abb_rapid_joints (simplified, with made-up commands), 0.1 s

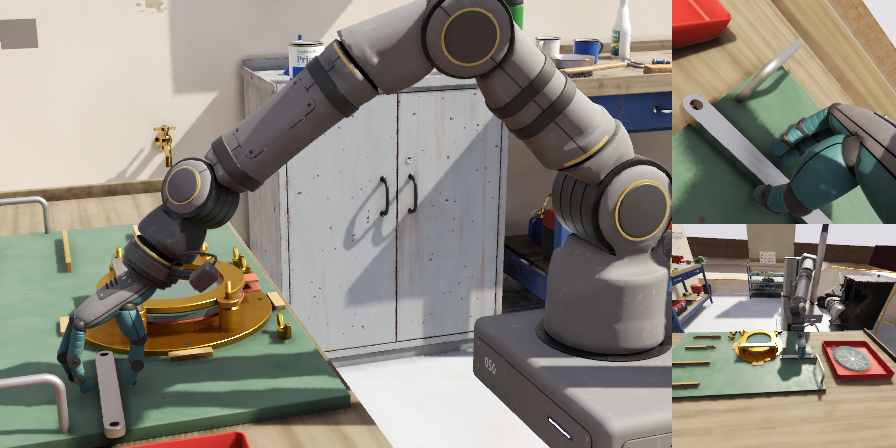R joints -1 36 -16 94 50 18 -51, 604 -79 38, 2 0 -100, 100 -2 2, 32, tips 12 17 104, 17 62 106, 4 62 106. Torso joints 530. Base. Camera 645 873 476, -28 -92 -29, -95 30 -1
MoveAbsJ [-1.2,36.3,-16.1,93.9,49.6,18.4,-50.9], v10, fine, tool0;
g_MoveTo 32.0;
Set_thumb [12.4,17.0,104.4];
Set_index [17.4,61.6,105.8];
Set_middle [3.6,61.6,105.6];
Set_torso [529.6];
Set_base [0.0,0.0,0.0];

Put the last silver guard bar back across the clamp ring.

MoveAbsJ [0.2,37.2,-14.3,94.1,50.7,17.0,-52.6], v80, fine, tool0;
g_MoveTo 32.1;
Set_thumb [12.1,16.5,104.4];
Set_index [16.9,61.8,105.7];
Set_middle [3.7,60.9,105.5];
Set_base [0.1,0.0,0.0];
